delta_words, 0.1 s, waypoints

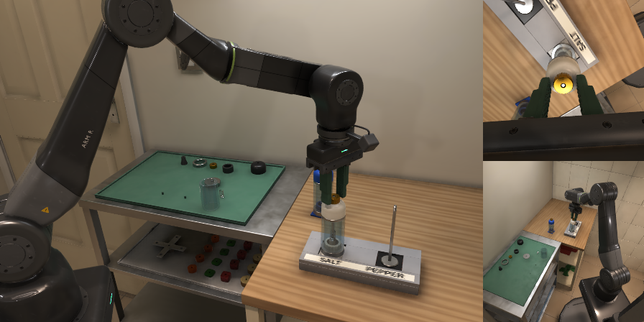R 160 434 731, 0 100 0, -83 0 -56, 32. Base. Camera 603, -3 43 90, 100 7 0

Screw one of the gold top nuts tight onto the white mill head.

R down 2 tipaway 0 open 10 B500500500
